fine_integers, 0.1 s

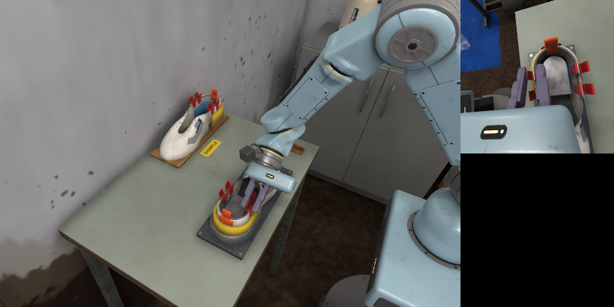R 481 217 102, 0 80 -60, 100 0 0, 16. Camera 325 630 638, 33 -66 -67, -87 -49 5
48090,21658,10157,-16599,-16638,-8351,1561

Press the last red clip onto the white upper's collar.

48082,21710,9353,-16624,-16634,-8337,0
